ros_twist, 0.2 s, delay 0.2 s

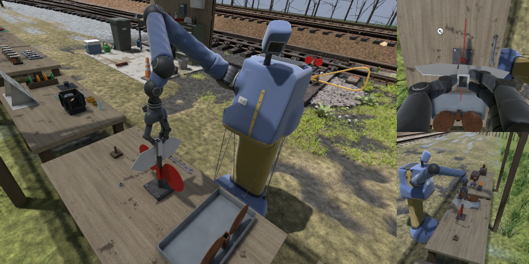R 725 -159 339, -1 1 -100, -100 0 1, 20, tips 0 -21 176, 15 21 178, -15 21 178. Base. Camera 1203 503 945, -63 -54 -56, -68 73 6

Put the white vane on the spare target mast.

twist: {linear: {x: 0.000, y: -0.002, z: -0.037}, angular: {x: 0.00, y: 0.00, z: 0.00}}
gripper: {position: 0.005}
thumb: {thumb_x: 0.000, thumb_y: 0.000, thumb_z: 0.000}
index: {index_x: 0.000, index_y: 0.000, index_z: 0.000}
middle: {middle_x: 0.000, middle_y: 0.000, middle_z: 0.000}
cmd_vel: {linear: {x: 0.000, y: 0.000}, angular: {z: 0.00}}
